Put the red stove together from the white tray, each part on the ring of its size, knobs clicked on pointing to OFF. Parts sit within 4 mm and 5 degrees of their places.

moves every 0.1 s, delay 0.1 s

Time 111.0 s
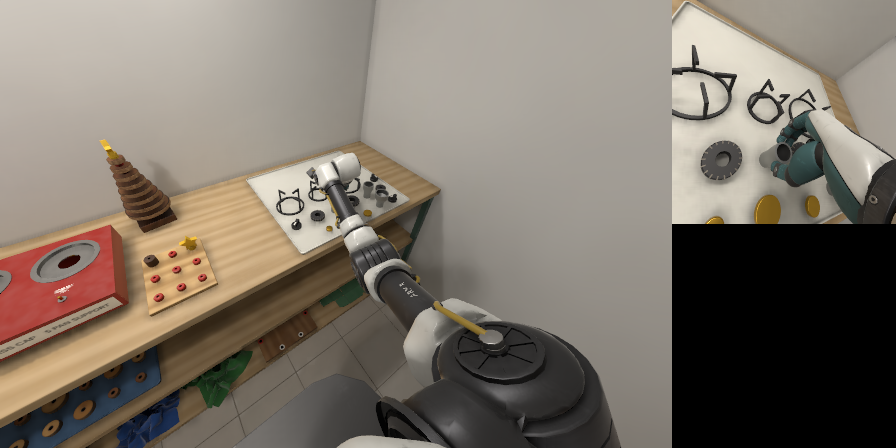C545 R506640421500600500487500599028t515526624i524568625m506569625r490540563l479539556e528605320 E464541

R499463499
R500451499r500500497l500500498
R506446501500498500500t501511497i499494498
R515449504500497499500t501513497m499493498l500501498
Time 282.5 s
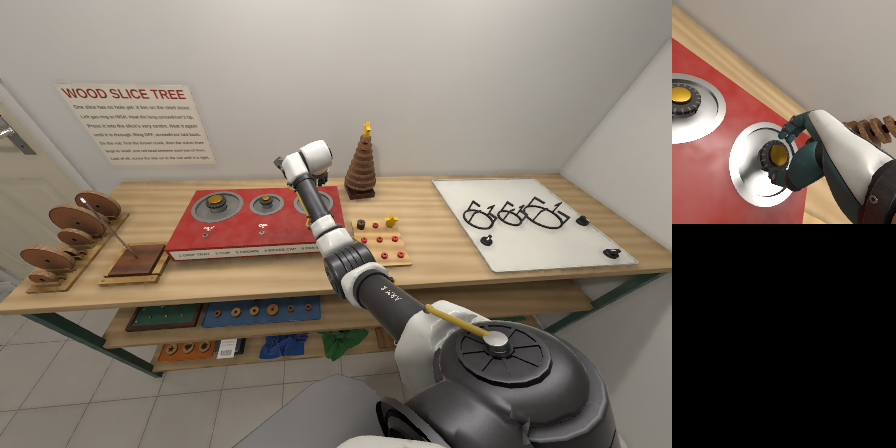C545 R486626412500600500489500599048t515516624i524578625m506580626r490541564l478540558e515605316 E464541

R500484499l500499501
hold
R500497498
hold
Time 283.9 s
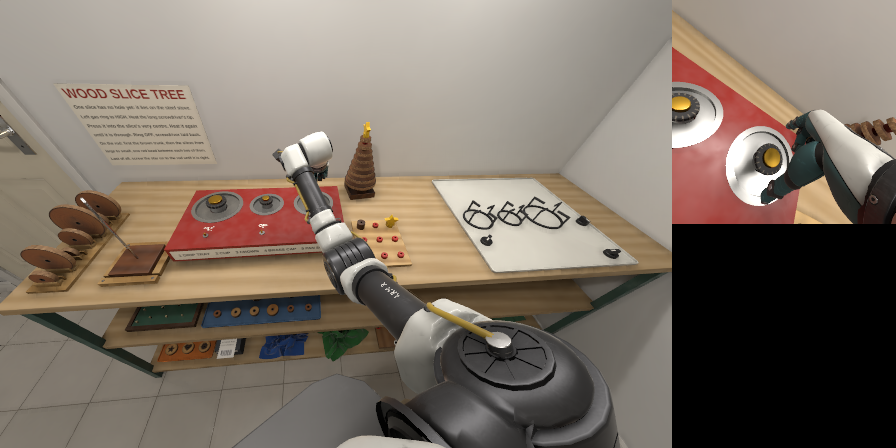C545 R486622412500600500489500599072t515488623i517605624m506544578r490541565l478539560e514603318 E464541

R501492498t500514501i499490501
R502482498500499500500t500517502i499488501
R514477499500497500500t500515501i500488500
R532480500500494500500t500512500i500490500
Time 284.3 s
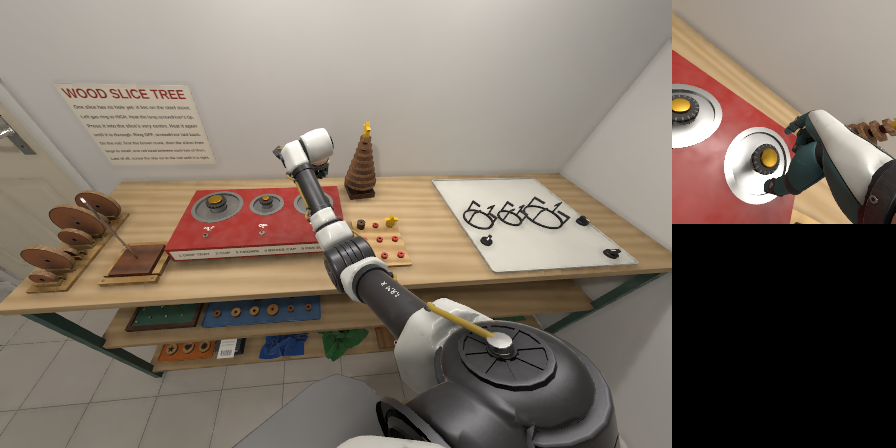C545 R487618412500600500489500599051t515502625i515592626m507544574r490541565l478539560e514602318 E464541

R548488501500491500500t500505500i500496500
R556494501500489500500t500505500i500496500
R558498501500488500500t500502500i500496500
R558500501500487500500t500499500i500501500
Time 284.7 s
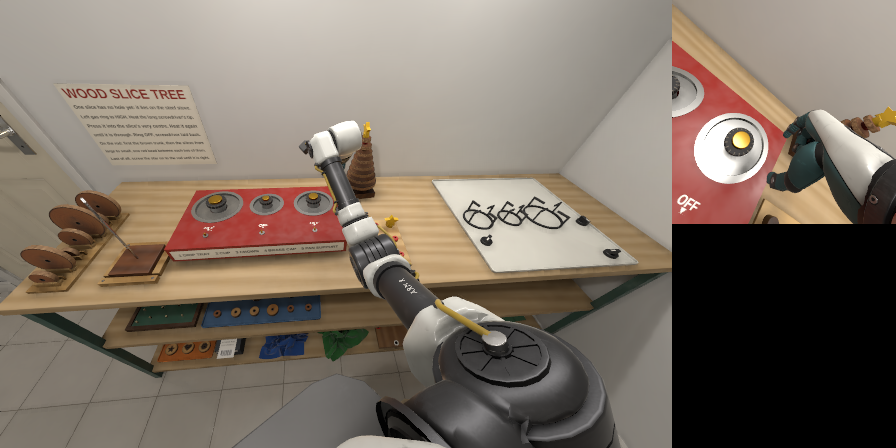C545 R504615413500600500477500597040t515510625i515585626m507544574r490541565l478539560e527603321 E464541

R557500501500487500500t500504500i500496500m500500499
R556499500500488500500t500499500i500501500m499500500
R554499500500490500500t500504500i500495500m500500499
R550499500500492501500t500499500i500499500m500500501
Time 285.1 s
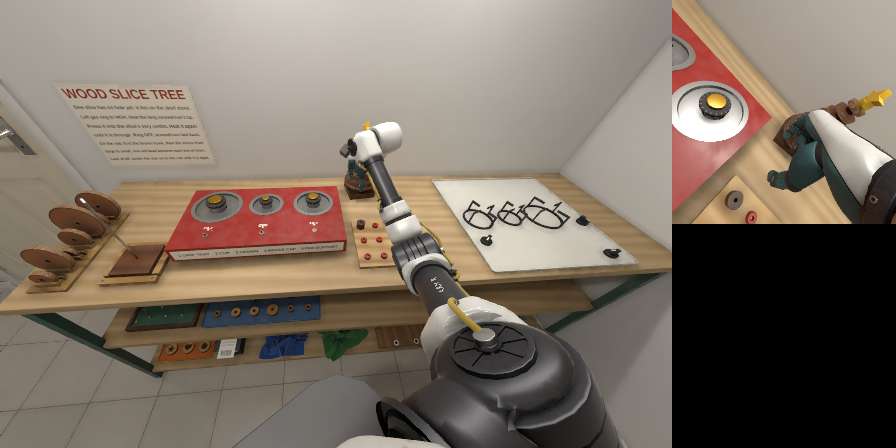C545 R526615414501600500461500592037t515511625i515583626m506544574r490541565l478539560e550602322 E464541

R537499500500495501500t500506500i500494500m500500499l501500499
R520498500t500499500i500501500m500500501l501500500
R505498499
hold
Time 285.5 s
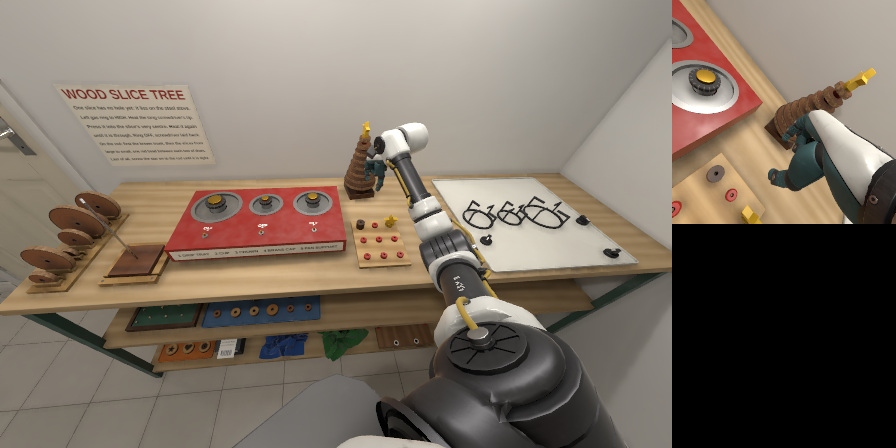C545 R538616415500600500456500590034t515514625i515580626m506544574r490541565l479539559e565598321 E464541

hold
hold
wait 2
R500499498
R500499498
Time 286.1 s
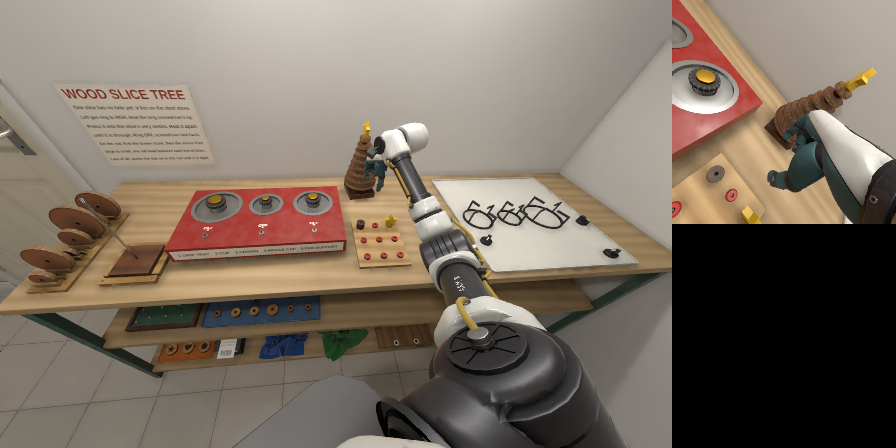C545 R538616415500600500456500590036t515512625i515582626m506544575r490541566l479539559e565598321 E464541

hold
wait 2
B499499500
B498497500
B497494500
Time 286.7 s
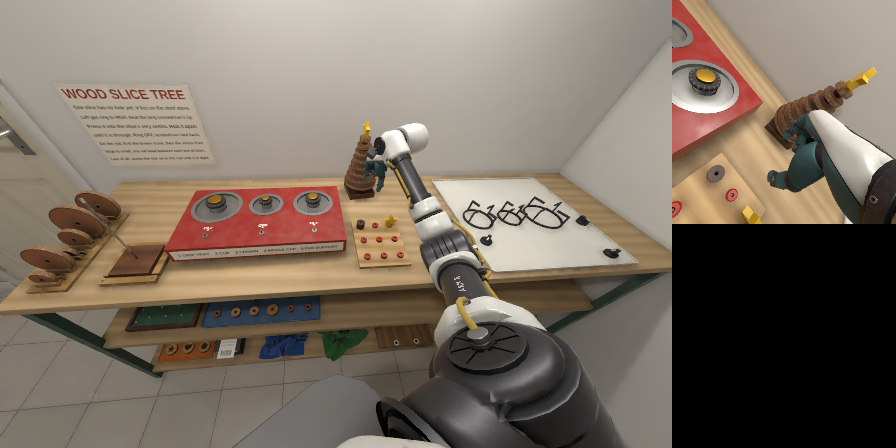C545 R538616414500600500456500590036t515512625i515582626m506544575r490541566l479539559e565598321 E464541

B495491500
B493488500
B492486500
B491483500
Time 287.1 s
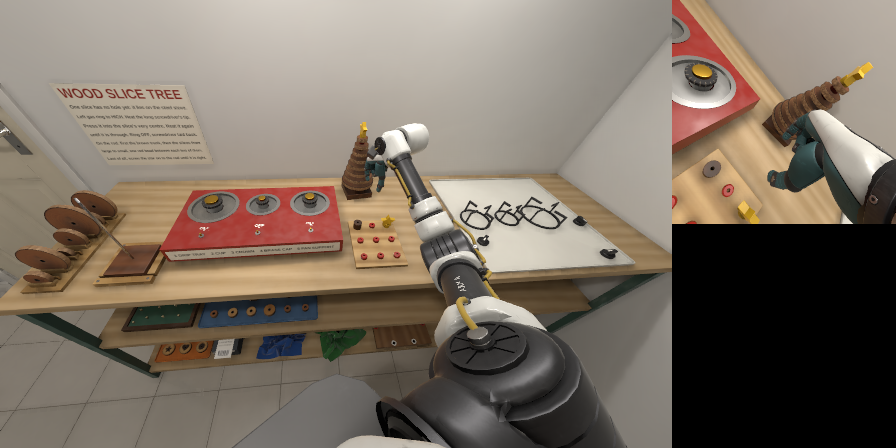C545 R539616414500600500456500590036t515512625i515582626m506544575r490541566l479539559e566598321 E464541

B489481500
B487479500
B486477500
B486474500
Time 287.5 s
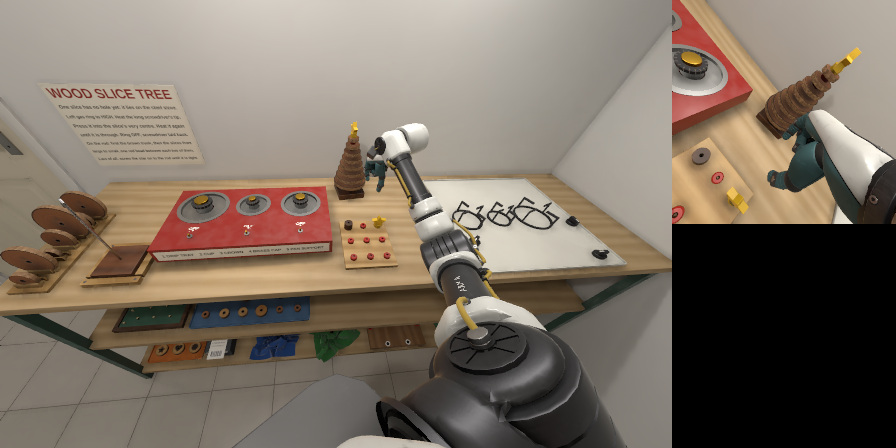C545 R539616414500600500456500590036t515512625i515582626m506544575r490541566l479539559e567598321 E464541

B484472500
B483470500
B482469501
B481467501
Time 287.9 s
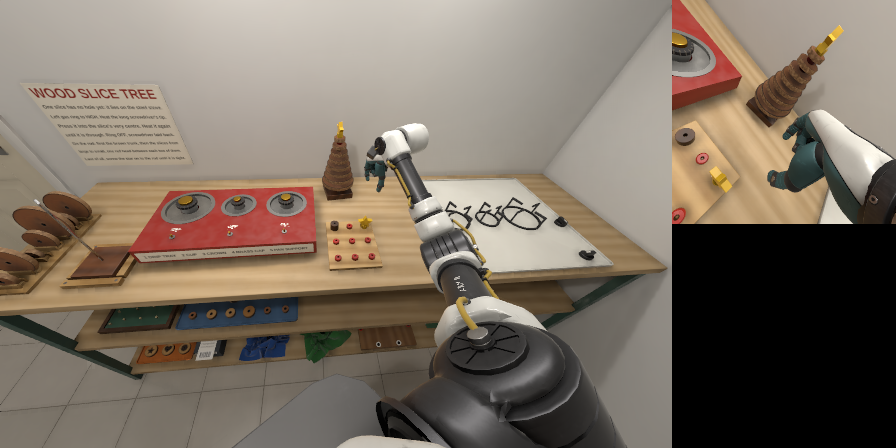C545 R539616414500600500456500590036t515512625i515582626m506544575r490541566l479539559e566598321 E464541

B480465500
B479463500
B478462500
B477461500
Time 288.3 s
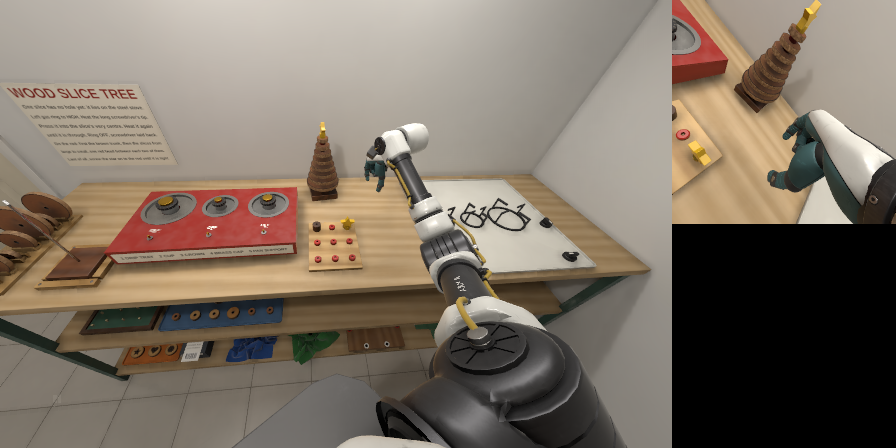C545 R538616414500600500456500590036t515512625i515582626m506544575r490541566l479539559e568598321 E464541

B477460500
B476458500
B476458500
B475457500
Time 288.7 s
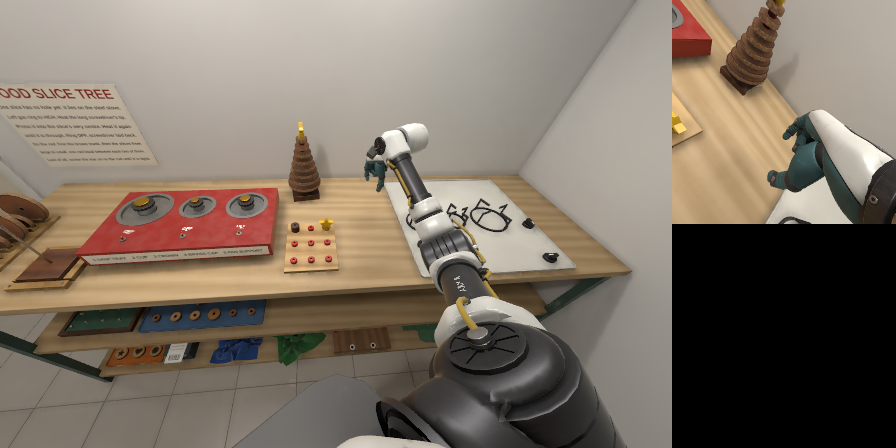C545 R538616414500600500456500590036t515512625i515582626m506544575r490541566l479539559e568598321 E464541

B476457501
B475456501
B475456500
B475457500
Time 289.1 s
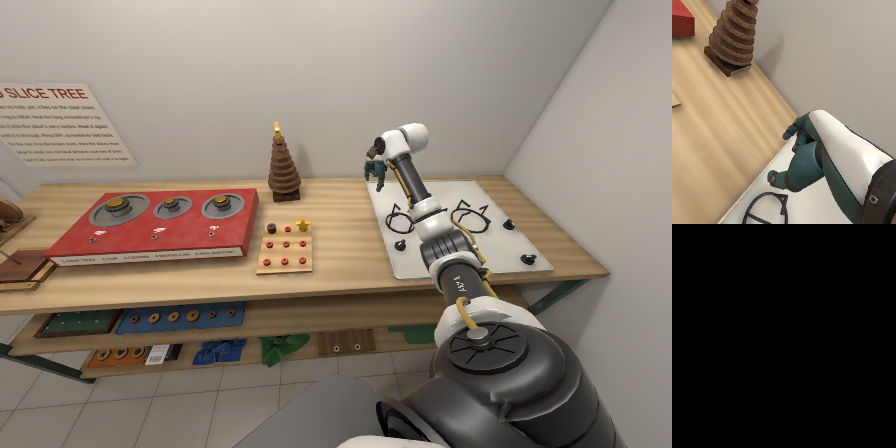C545 R538616414500600500456500590036t515512625i515582626m506544575r490541566l479539559e565598321 E464541

B475457500
B475457500
B475457500
B475457500
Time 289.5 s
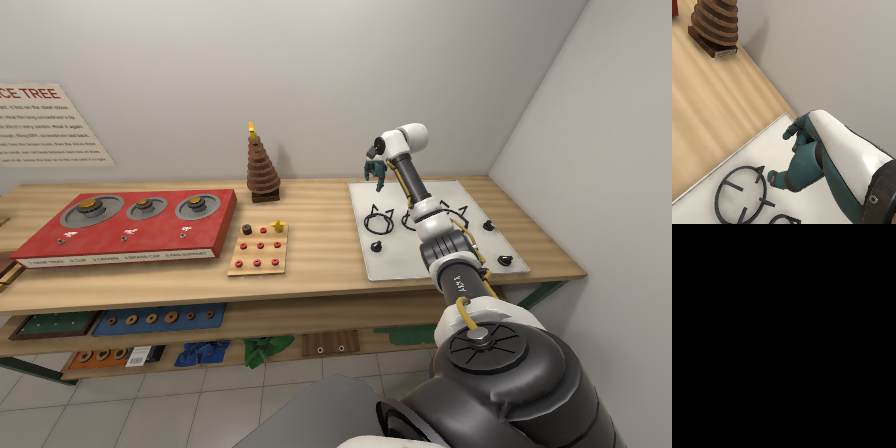C545 R538616414500600500456500590036t515512625i515582626m506544575r490541566l479539559e565598321 E464541

B476458500
B477460500
B477461501
B478461501
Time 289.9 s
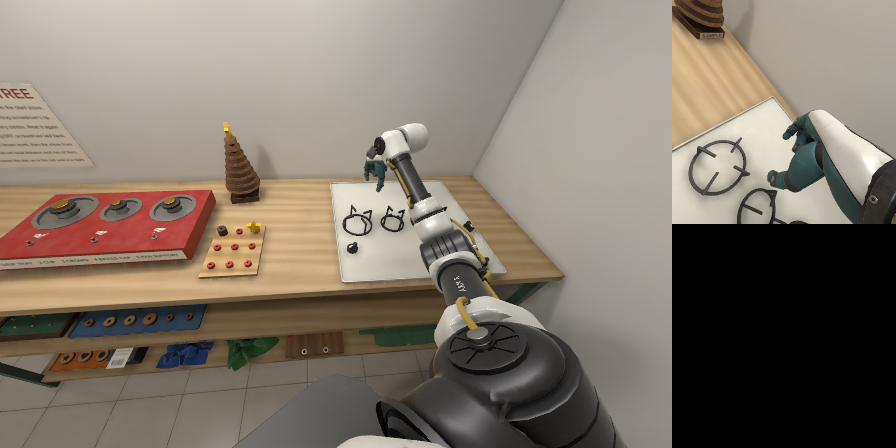C545 R538616414500600500456500590036t515512625i515582626m506544575r490541566l479539559e565598321 E464541

B479462500
B480464500
B480467500
B481468500
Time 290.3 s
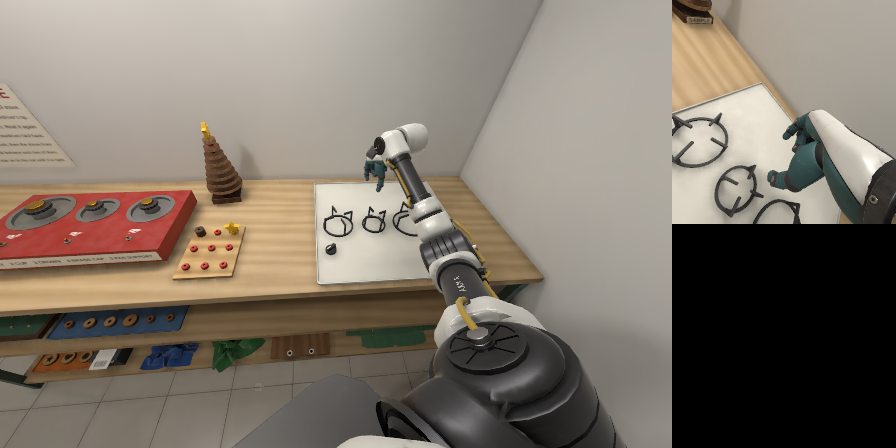C545 R538616414500600500456500590036t515512625i515582626m506544575r490541566l479539559e567598321 E464541

B482469500
B484472500
B485474500
B486476500
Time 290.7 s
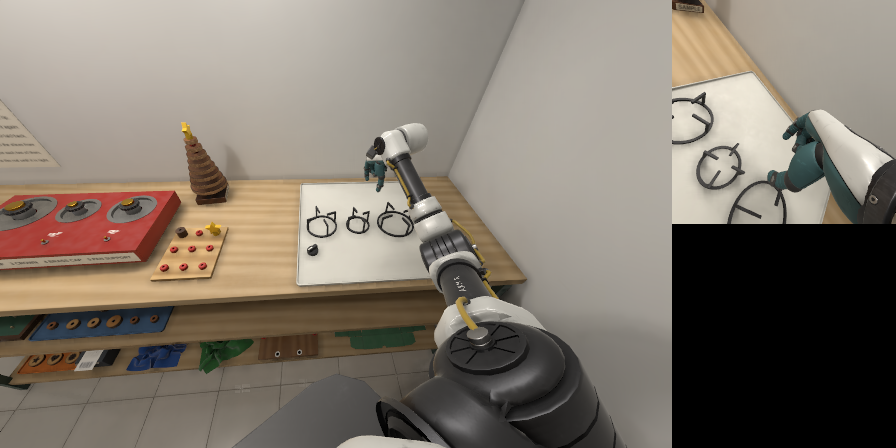C545 R538616414500600500456500590036t515512625i515582626m506544575r490541566l479539559e565598321 E464541

B487478500
B489480500
B490482500
B492485501
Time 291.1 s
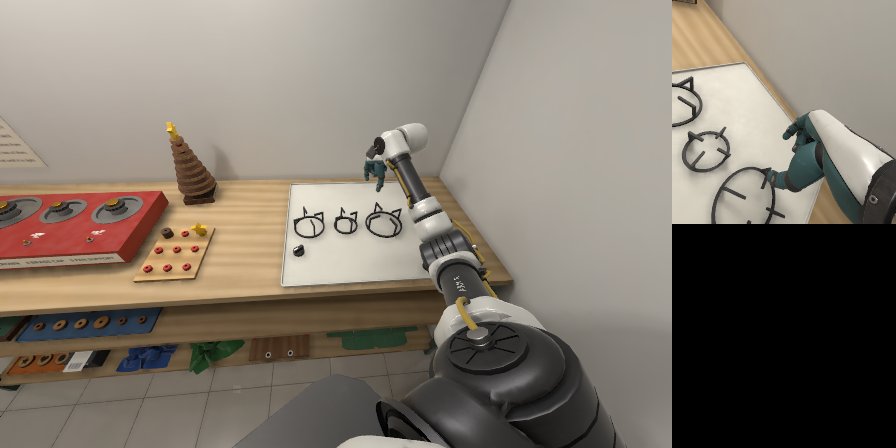C545 R538616414500600500456500590036t515512625i515582626m506544575r490541566l479539559e565598321 E464541

B493488501
B494490500
B496493500
B497495500
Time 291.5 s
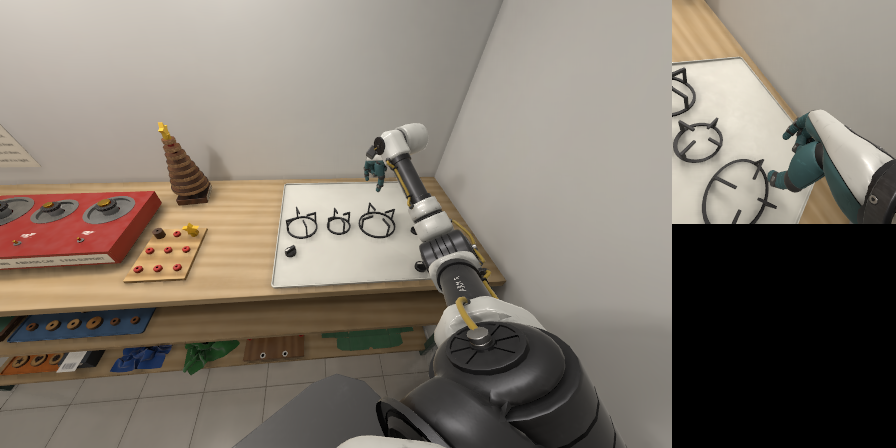C545 R538616414500600500456500590036t515512625i515582626m506544575r490541566l479539559e565598321 E464541

hold
hold
hold
R501513496
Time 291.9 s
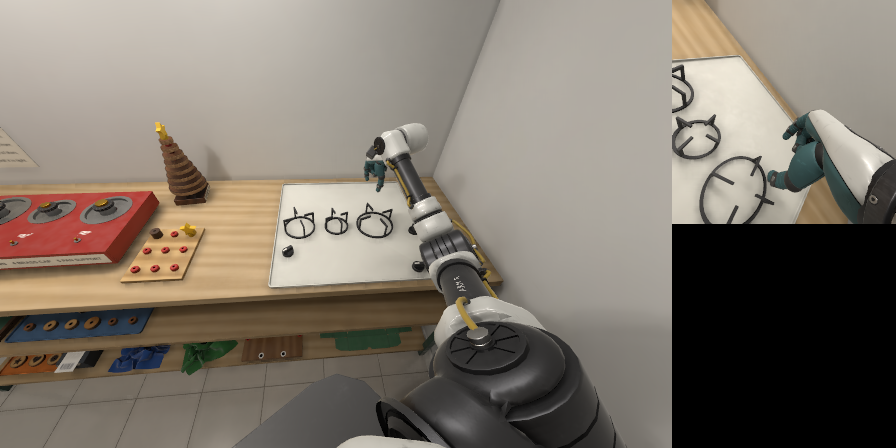C545 R538616414500600500456500590036t515512625i515582626m506544575r490541566l479539559e565598321 E464541

R503530494
R504544492500501500500
R504545493
R502540494
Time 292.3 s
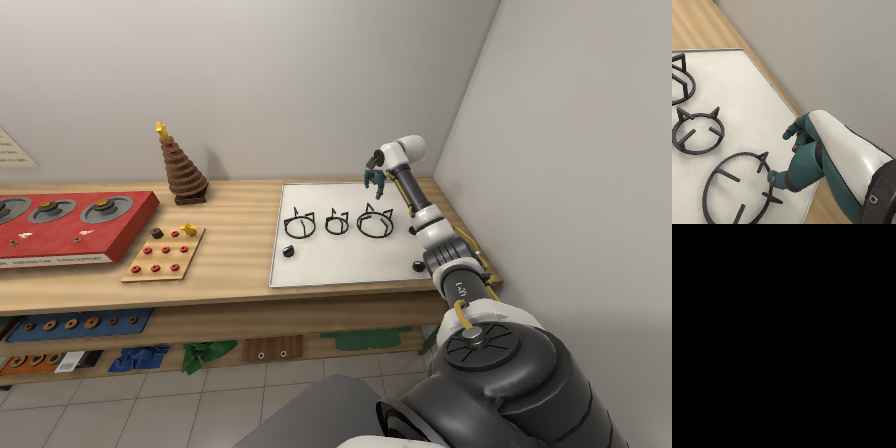C545 R539625413500600500456500590036t515512625i515582626m506544575r490541566l479539559e568601317 E464541

R500531497
R499521498
R499514498
R500506498
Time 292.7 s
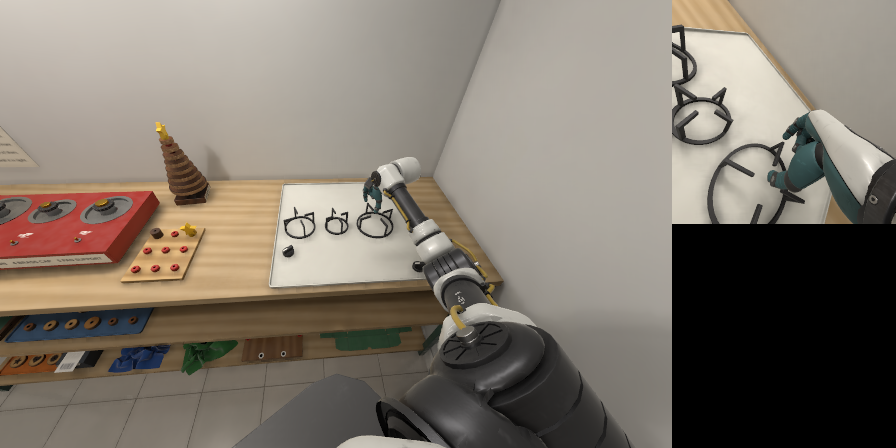C545 R539639412500600500457500590036t515512625i515582626m506544575r490541566l479539559e568606314 E464541

hold
R500498499
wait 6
Rt500505500i500496500
hold
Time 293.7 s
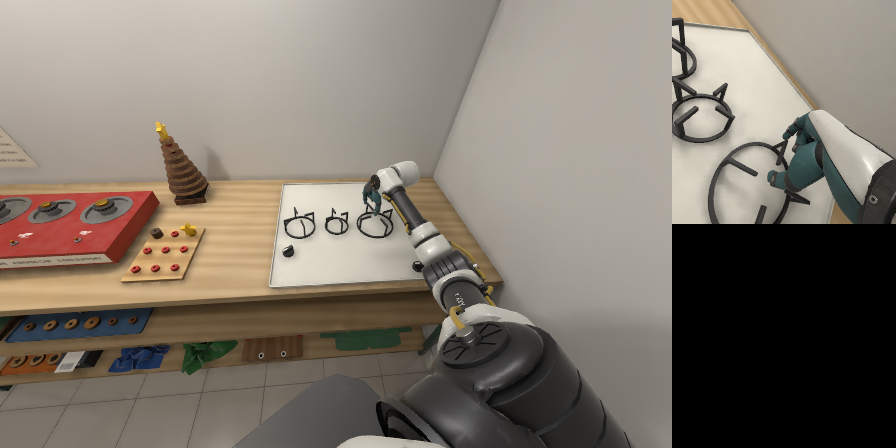C545 R539641412500600500457500590036t515512625i515582626m506544575r490541566l479539559e568606313 E464541

Ri500495500
Rt500504500i500495500
Rt500504500i500494500
Rt500504500i500500499
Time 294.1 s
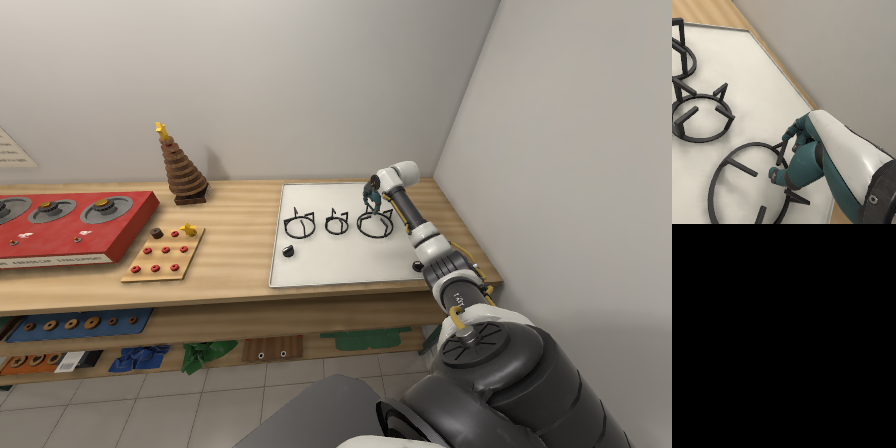C545 R539641412500600500457500590029t515517625i515577626m506544575r490541566l479539559e568606313 E464541

Rt500504500i500501500
Rt501505499i501492499m500500499
Rt501516497i502480497m500500497r500500498l500501498
R499497499t502525493i503471492r500500497l500500497
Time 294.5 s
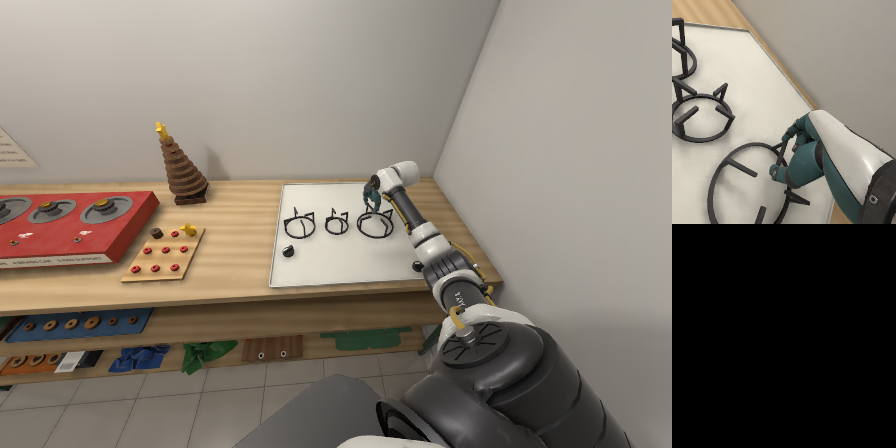C545 R540641412500600500457500590024t515520625i515576626m506544574r490541565l479539559e568606313 E464541

Rt502528491i503471491m500500497l501500497
Rt502530491i504471491m500500497r500500497l501501497
R500495498m500500497r500500497l501501498
R500490498m500500497l500500498
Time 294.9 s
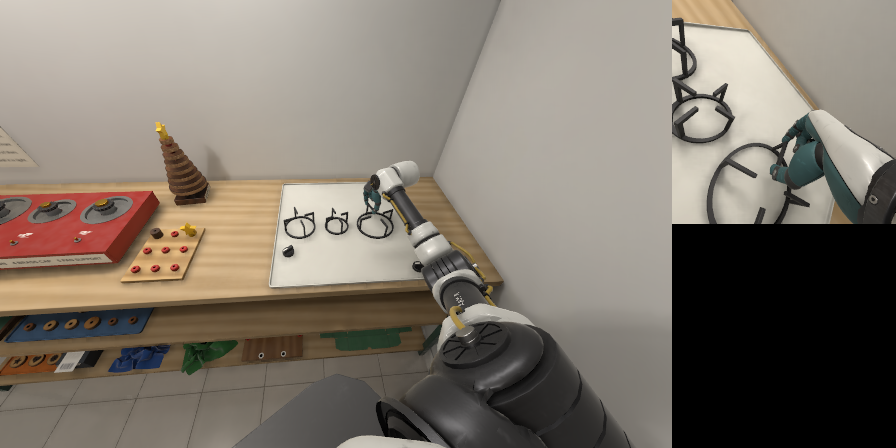C545 R539641412500600500457500590023t515521624i514573625m506544570r490541562l479540555e568606313 E464541

R500479498m500500497r500501497l500500498
R500466499
R498453498500499500500m500500497r500501497l500501498
R495445497500497500500
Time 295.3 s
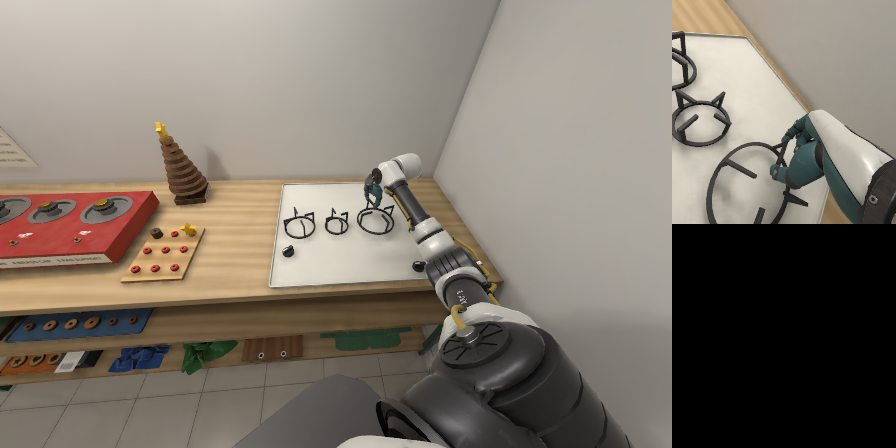C545 R539635412500600500457500590023t515521624i515573625m506544567r490541559l479540553e569605314 E464541

R487443495500493500500m500500497r500501498l500501498
R477447493500488499500
R464458489500484499500
R454471486500482500500
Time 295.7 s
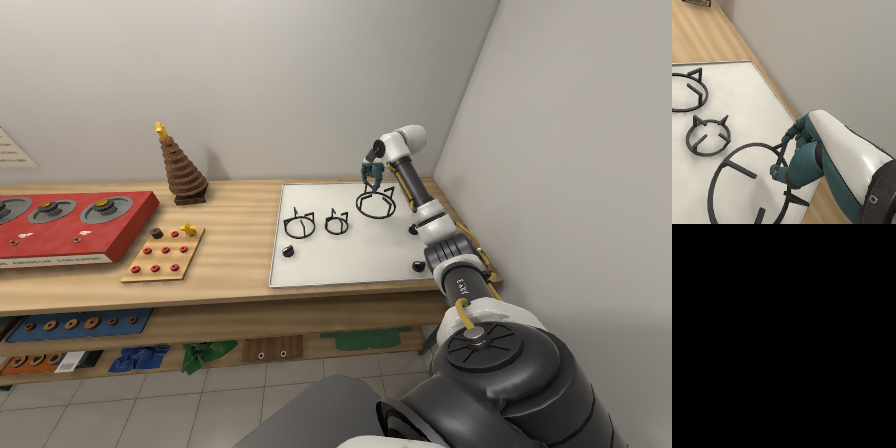C545 R533614411500600501447500585023t515521624i515573625m507544563r490542556l478541551e567599319 E464541

R449482485499481500500
R448489485499480500500
R447494485500479500500
R449497485500479500500
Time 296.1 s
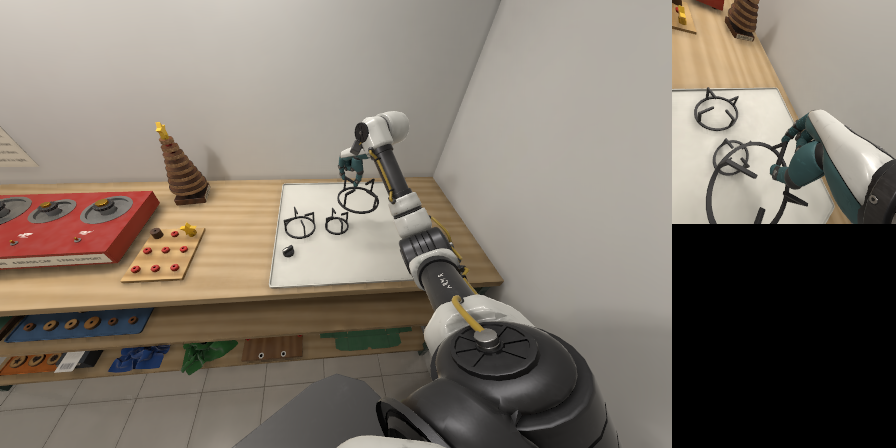C545 R515608405500600500428500569023t515521624i515573625m507544563r490542556l478541551e554599323 E464541

R450498485500479500500
R449497485499479500500
R448497484499480500500
R447497484500480500500
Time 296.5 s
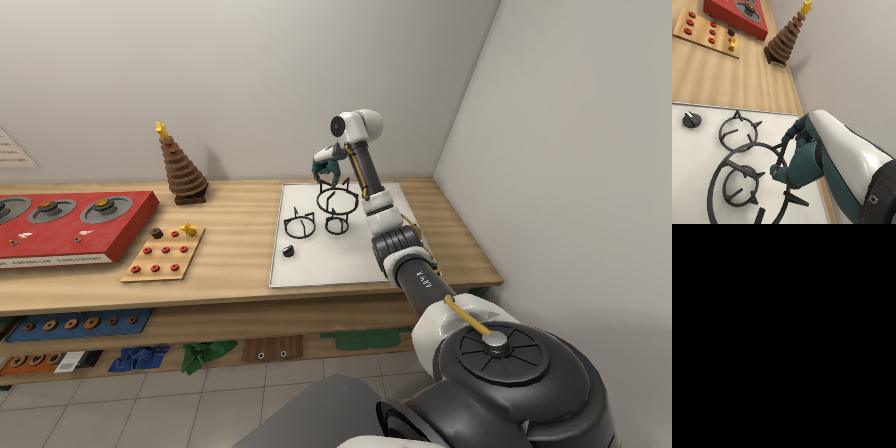C545 R496608400500600500412500547023t515521624i515573625m507544563r490542556l478541551e539599325 E464541

R447498484500480500500
R445497484500480500500
R444497484500482500500
R445497484500484500500
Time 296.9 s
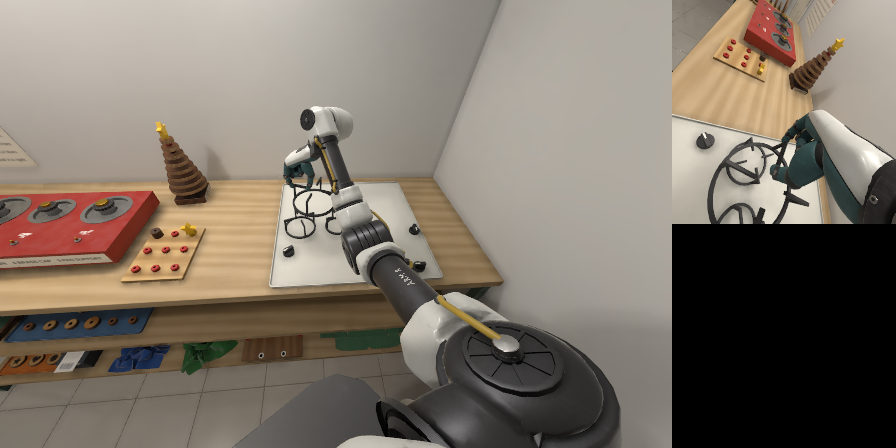C545 R478608395500600500403500525023t515521624i515573625m507544563r490542556l478541551e523596325 E464541

R452497485500487500500
R464497488500491500500
R478497492501495500500
hold
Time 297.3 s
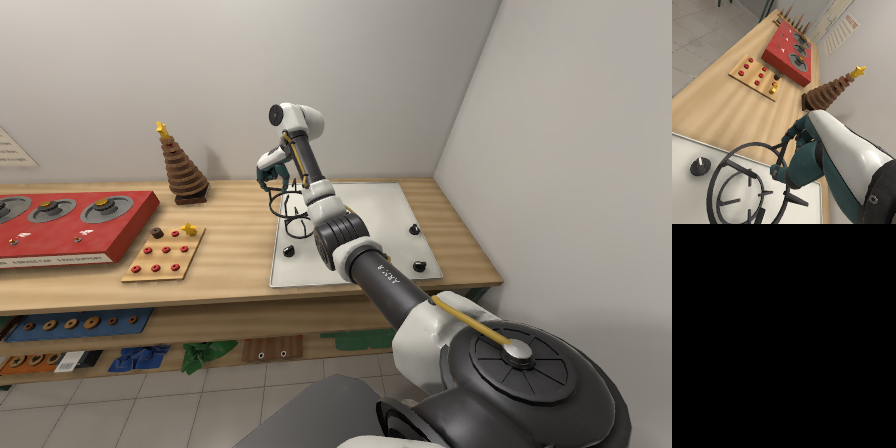C545 R459608390500600499400500506023t515521624i515573625m507544563r490542556l478541551e509590323 E464541

hold
hold
R500498498
hold
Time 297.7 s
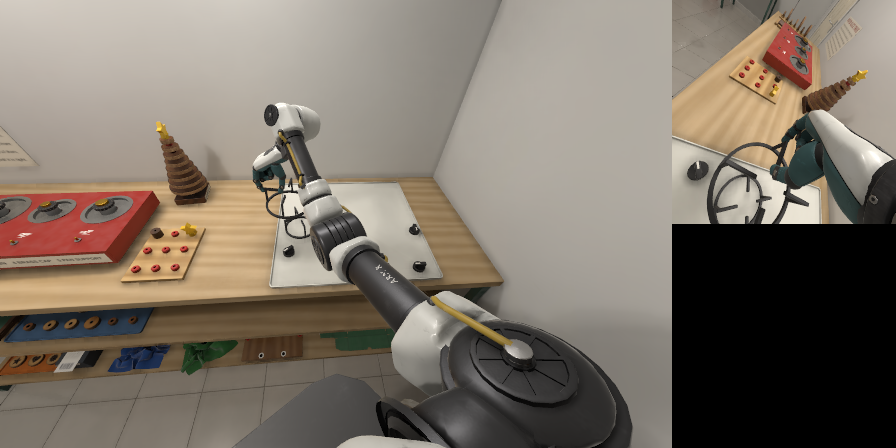C545 R457608389500600500400500505023t515521624i515573625m507544563r490542556l478541551e507590322 E464541

hold
hold
R500498498
hold
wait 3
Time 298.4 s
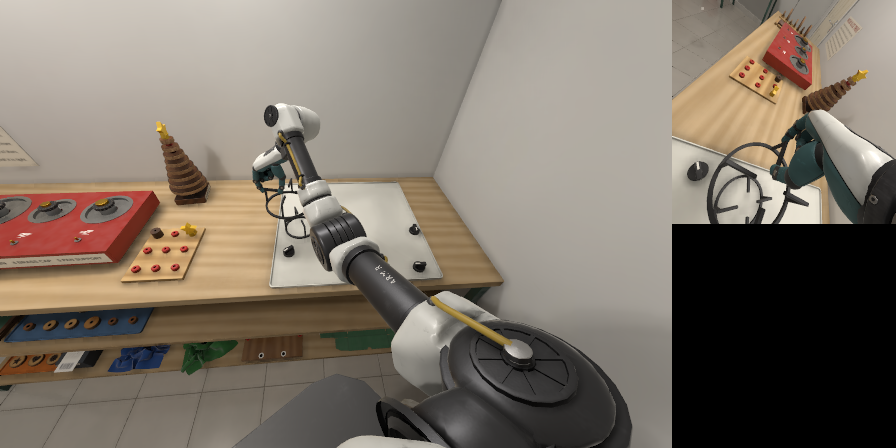C545 R457608389500600500400500505023t515521624i515573625m507544563r490542556l478541551e507590322 E464541

B502502500
B505506501
B509510502
R497498498500500499500 B513515502
B517519503
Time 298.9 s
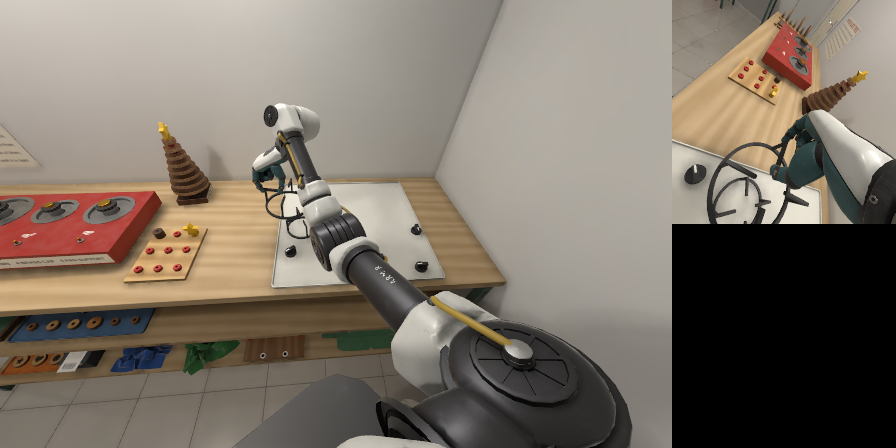C545 R457608389499600500400499506023t515521624i515573625m507544563r490542556l478541551e506590322 E464541

B520523504
B524527504
B527531504
B530535505
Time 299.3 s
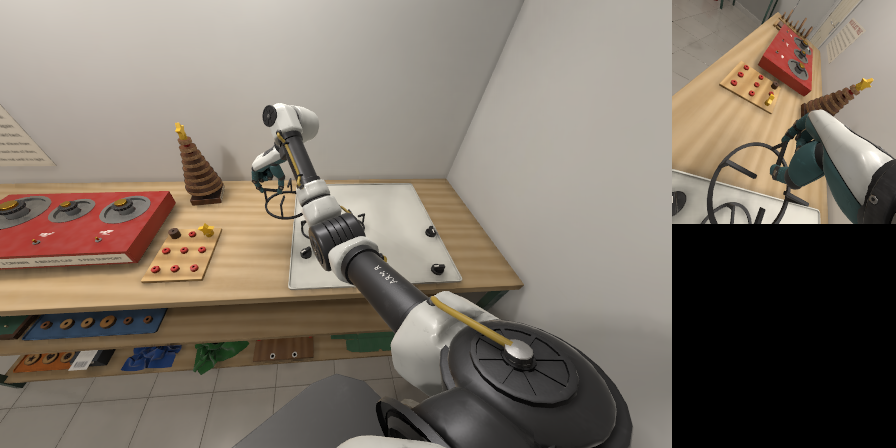C545 R457608389500600500400500506023t515521624i515573625m507544563r490542556l478541551e506589322 E464541

B533538506
B536541507
B539545507
B541547507
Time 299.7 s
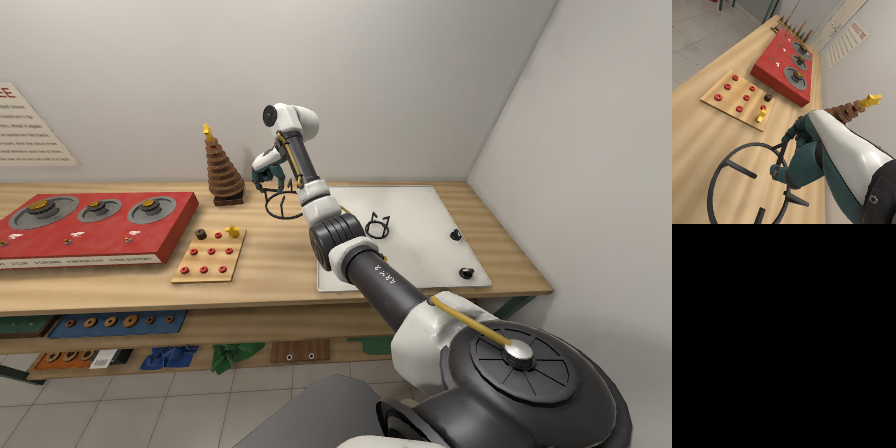C545 R457608389500600500400500506023t515521624i515573625m507544563r490542556l478541551e503590323 E464541

B544550508
B545551508
B547554508
B548555508
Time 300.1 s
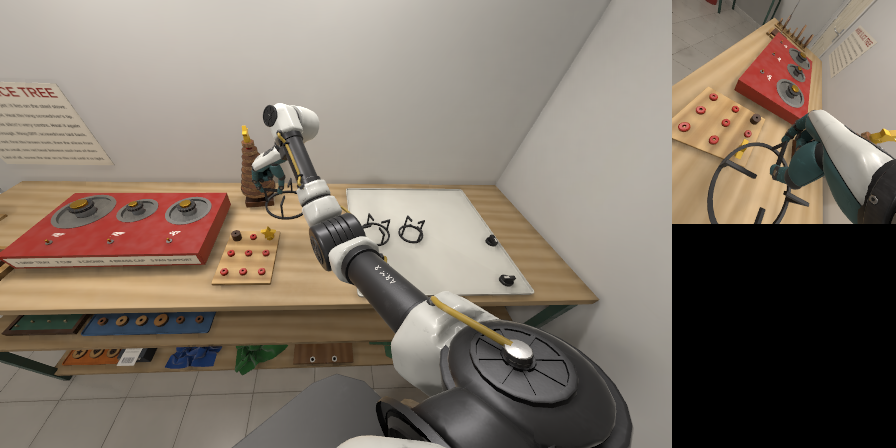C545 R457608389500600500400500506023t515521624i515573625m507544563r490542556l478541551e507590322 E464541

B549556509
B550557509
B550558509
B551559509
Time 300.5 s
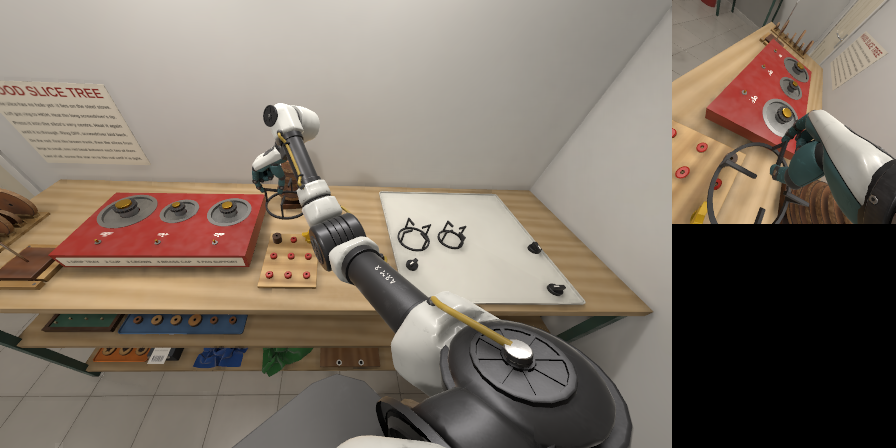C545 R457608389500600500400500506023t515521624i515573625m507544563r490542556l478541551e507590322 E464541

B551559509
B551558509
B550557509
B549556509
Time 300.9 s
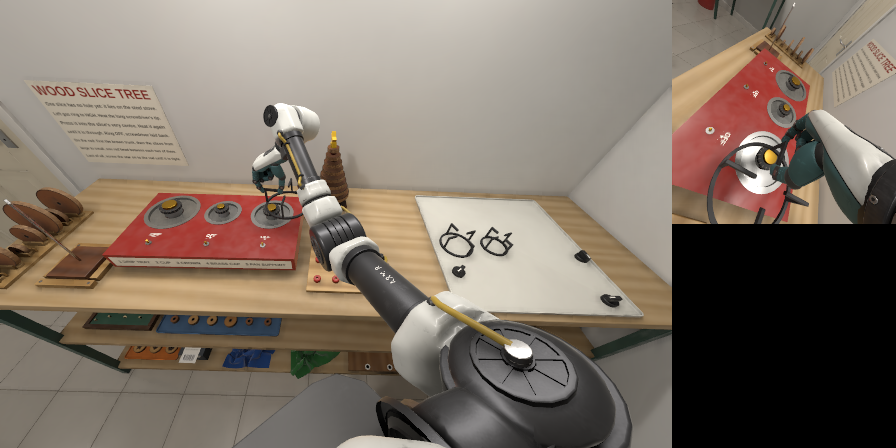C545 R457608389500600500400500506023t515521624i515573625m507544563r490542556l478541551e507590322 E464541

B548555508
B546553508
B544551508
B543549508
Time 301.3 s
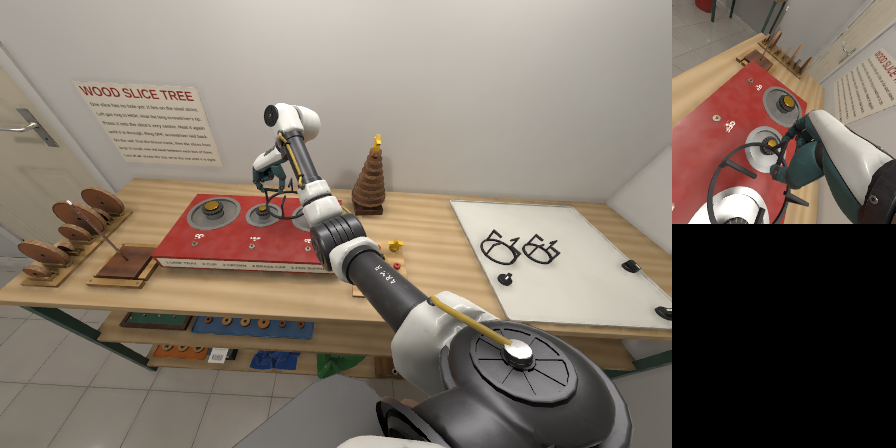C545 R458608389500600500400500506023t515521624i515573625m507544563r490542556l478541551e508590322 E464541

B540546507
B538543506
B535540506
B532537506
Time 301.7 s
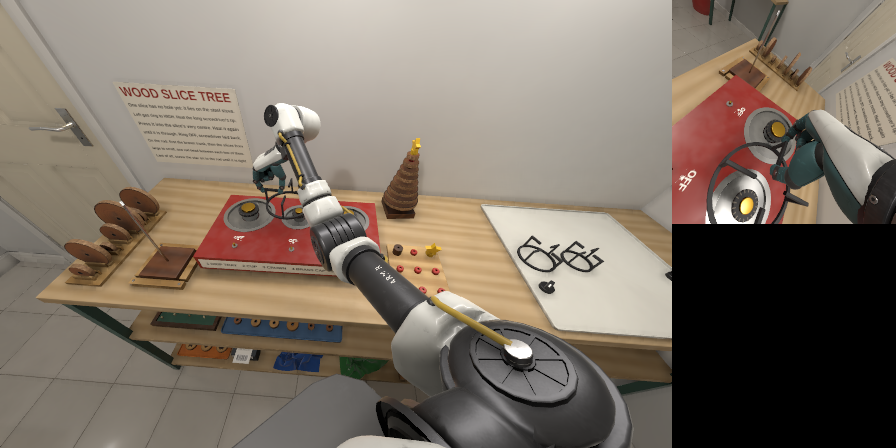C545 R458608389500600500400500506023t515521624i515573625m507544563r490542556l478541551e508590322 E464541

B529533505
B526530504
B522525504
B518521504
